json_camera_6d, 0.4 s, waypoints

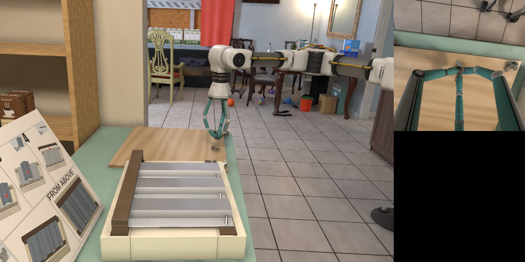R 77 15 1245, -4 95 32, -42 28 -86, 8, tips 0 -11 199, 9 6 198, -8 5 198. Base. Camera 483, 4 -95 -32
{"arm": {"position": [0.077, 0.015, 1.245], "rotation": [0.905, 0.169, -0.390, -0.424, 0.279, -0.862], "gripper": 0.008, "thumb": [0.000, -0.011, 0.199], "index": [0.009, 0.006, 0.198], "middle": [-0.008, 0.005, 0.198]}, "base": [0.000, 0.000, 0.000]}

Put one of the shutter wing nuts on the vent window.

{"arm": {"position": [0.077, 0.001, 1.101], "rotation": [0.994, 0.002, 0.109, 0.102, 0.322, -0.941], "gripper": 0.000, "thumb": [0.000, -0.001, 0.195], "index": [-0.001, -0.002, 0.194], "middle": [0.002, -0.002, 0.194]}, "base": [0.000, 0.000, 0.000]}
